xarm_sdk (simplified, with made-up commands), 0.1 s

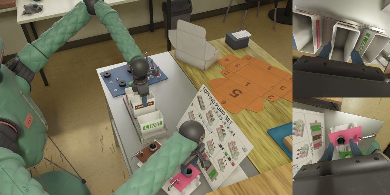R 802 -379 145, 0 0 -100, -84 -55 0, 49. L 683 61 128, 0 0 -100, 17 -98 0, 57. Camera 597 -959 1082, 8 73 -68, 99 -16 -6
right.set_servo_cartesian([802.5, -378.7, 145.2, -179.9, 0.2, -56.9])
right.set_gripper_position(381)
left.set_servo_cartesian([683.2, 61.5, 127.9, 179.9, 0.1, 10.0])
left.set_gripper_position(440)

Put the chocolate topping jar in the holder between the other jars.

right.set_servo_cartesian([802.6, -378.3, 145.2, -179.9, 0.2, -56.8])
left.set_servo_cartesian([683.3, 61.6, 107.4, 179.8, 0.1, 10.1])
left.set_gripper_position(425)
